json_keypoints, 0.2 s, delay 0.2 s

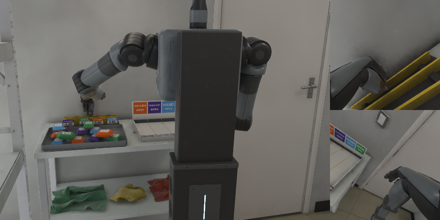R 424 -315 251, 0 0 -100, 100 0 0, 96, tips 17 -13 122, 29 106 123, 6 107 125, -18 107 121. L 703 475 45, 14 2 -99, -98 -15 -14, 1, tips 16 -37 124, 24 -55 125, 6 -55 126, -13 -40 67. Base. Camera -1057 233 511, 97 -10 -24, -10 -99 2
{"right": {"points": [424.1, -315.4, 371.5, 366.1, -315.4, 251.5, 482.1, -315.4, 251.5], "thumb": [16.8, -12.7, 121.9], "index": [29.1, 106.0, 123.5], "middle": [5.6, 107.0, 124.6], "ring": [-18.0, 106.8, 121.1]}, "left": {"points": [686.6, 472.7, 164.1, 693.0, 473.6, 43.8, 713.8, 476.8, 46.8], "thumb": [16.3, -37.2, 124.2], "index": [24.2, -54.9, 125.2], "middle": [5.6, -55.2, 125.7], "ring": [-13.1, -40.0, 66.9]}, "base": [0.0, 0.0, 0.000]}

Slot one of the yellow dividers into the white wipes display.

{"right": {"points": [424.2, -315.3, 371.4, 366.2, -315.3, 251.5, 482.2, -315.2, 251.4]}, "left": {"points": [686.6, 473.1, 168.8, 693.5, 474.0, 48.6, 713.2, 477.0, 51.4], "thumb": [19.4, -61.3, 113.3], "index": [23.2, -43.8, 119.8], "middle": [5.6, -44.0, 118.5], "ring": [-13.1, -40.1, 62.2]}}
